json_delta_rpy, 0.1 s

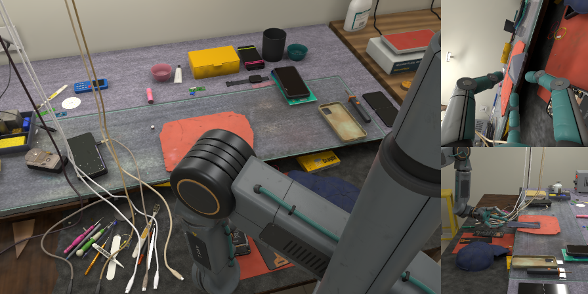R 270 485 820, 90 43 -9, -16 13 -98, 44, tips 0 -30 146, 26 15 146, -26 15 146. Camera -253 192 1577, 60 35 -72, 51 -86 0

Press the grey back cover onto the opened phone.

{"arm": {"position": {"x": 1.7, "y": 1.1, "z": 4.4}, "rotation": {"roll": 4.6, "pitch": 6.5, "yaw": -1.0}, "grip": 0.62, "thumb": {"thumb_x": 0.0, "thumb_y": -7.0, "thumb_z": 0.0}, "index": {"index_x": 6.8, "index_y": 4.4, "index_z": 0.0}, "middle": {"middle_x": -6.8, "middle_y": 4.4, "middle_z": 0.0}}}
